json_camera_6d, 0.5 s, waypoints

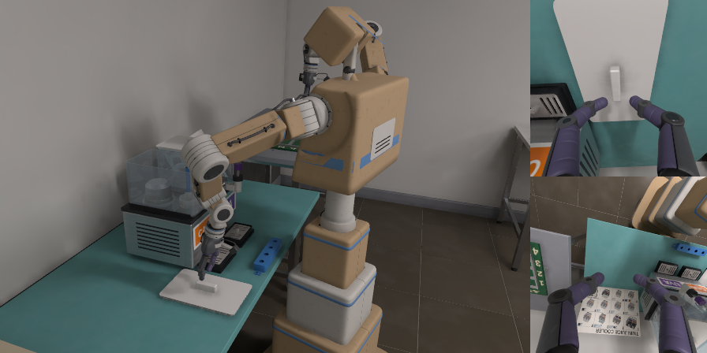R 170 -304 1840, -11 92 38, -17 36 -92, 42, tips 0 -29 146, 0 29 147. L -187 301 1351, -23 88 42, -34 33 -88, 31, tips 0 24 146, 0 -24 146. Base. Camera 868, 3 -93 -37
{"right": {"position": [0.170, -0.304, 1.840], "rotation": [0.979, 0.169, -0.112, -0.167, 0.361, -0.918], "gripper": 0.042, "thumb": [0.000, -0.029, 0.146], "index": [0.000, 0.029, 0.147]}, "left": {"position": [-0.187, 0.301, 1.351], "rotation": [0.913, 0.341, -0.225, -0.340, 0.329, -0.881], "gripper": 0.031, "thumb": [0.000, 0.024, 0.146], "index": [0.000, -0.024, 0.146]}, "base": [0.000, 0.000, 0.000]}

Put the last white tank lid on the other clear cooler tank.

{"right": {"position": [0.170, -0.304, 1.841], "rotation": [0.979, 0.169, -0.112, -0.167, 0.360, -0.918], "gripper": 0.041, "thumb": [0.000, -0.029, 0.145], "index": [0.000, 0.029, 0.147]}, "left": {"position": [-0.187, 0.346, 1.374], "rotation": [0.914, 0.339, -0.222, -0.339, 0.341, -0.877], "gripper": 0.031, "thumb": [0.000, 0.024, 0.146], "index": [0.000, -0.024, 0.146]}, "base": [0.000, 0.000, 0.000]}
